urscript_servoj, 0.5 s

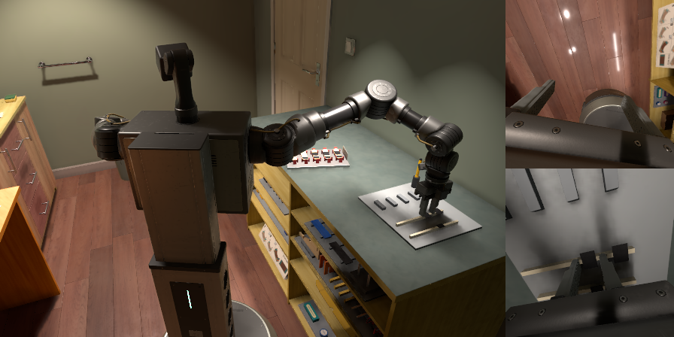R joints 112 52 98 83 66 16 -74, 158 -778 888, 0 0 -100, 44 -90 0, 32. L joints 74 36 -94 79 -74 -10 132, 550 313 734, 0 0 -100, 0 -100 0, 110. Torso joints 695. Camera -863 -307 1650, 85 11 -51, 11 -99 -4
servoj([1.9589, 0.9131, 1.7125, 1.4550, 1.1451, 0.2819, -1.2958]) # right
rq_move(181) # right
servoj([1.2900, 0.6295, -1.6479, 1.3785, -1.2880, -0.1749, 2.3038]) # left
rq_move(0) # left
set_torso([0.695])

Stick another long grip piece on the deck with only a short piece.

servoj([1.9432, 0.9193, 1.7345, 1.4461, 1.1351, 0.2763, -1.3006]) # right
rq_move(204) # right
servoj([1.2903, 0.6283, -1.6481, 1.3781, -1.2888, -0.1751, 2.3047]) # left
